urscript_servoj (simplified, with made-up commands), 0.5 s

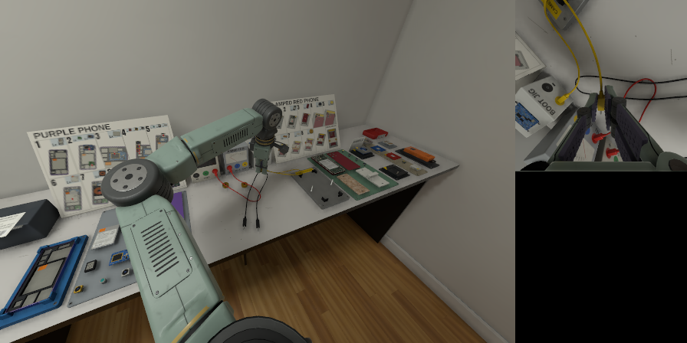R joints -47 104 80 95 87 91 55, 801 -15 912, 25 3 -97, -94 27 -23, 11. Torso joints 576. Base. Camera 243 0 1319, 80 0 -61, 1 -100 0
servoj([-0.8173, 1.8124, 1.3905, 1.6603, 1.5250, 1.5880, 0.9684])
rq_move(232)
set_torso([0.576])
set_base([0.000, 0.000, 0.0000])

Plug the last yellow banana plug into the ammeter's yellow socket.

servoj([-0.7837, 1.7780, 1.4568, 1.4769, 1.5488, 1.6097, 1.8426])
rq_move(255)
set_base([0.000, 0.000, 0.0001])
